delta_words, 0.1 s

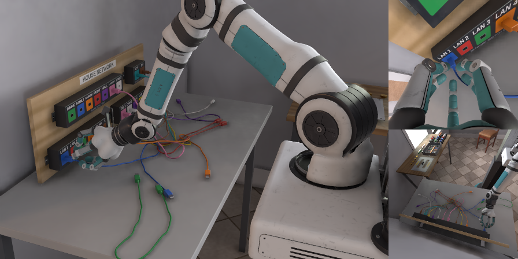R -318 622 1164, -79 55 27, 52 84 -18, 33, tips 0 -23 147, 22 -7 147, 16 21 147, -14 19 147, -22 -7 147. Base. Camera 707, 1 41 91, 100 -3 0

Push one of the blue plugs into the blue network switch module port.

R right 24 up 41 near 9 tipnear 3 tipright 8 close 2t500500500i499500500m498498500r500500500l500500500
